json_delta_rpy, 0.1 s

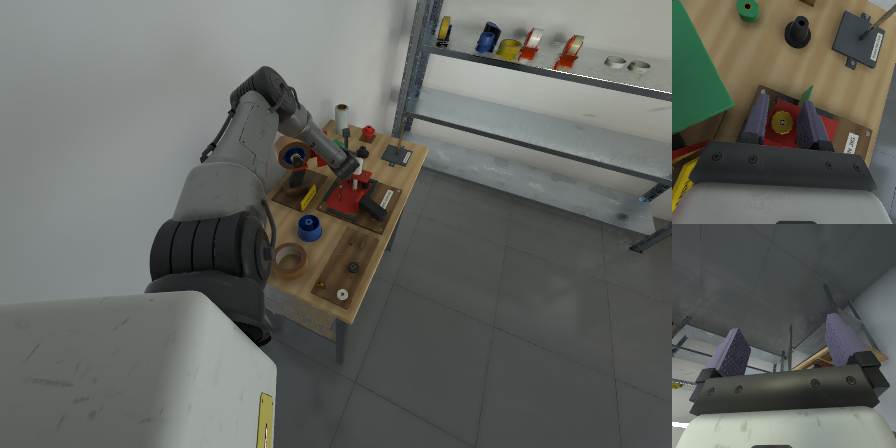R 596 -165 423, 7 10 -99, -98 -16 -8, 94. L 271 823 99, 22 71 -67, 96 -29 1, 36. Base. Head 86 54. Camera 165 73 788, 4 58 -81, 100 -7 0

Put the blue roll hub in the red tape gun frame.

{"left": {"position": {"x": -4.6, "y": -11.0, "z": 6.9}, "rotation": {"roll": 0.0, "pitch": 0.0, "yaw": 1.0}}}
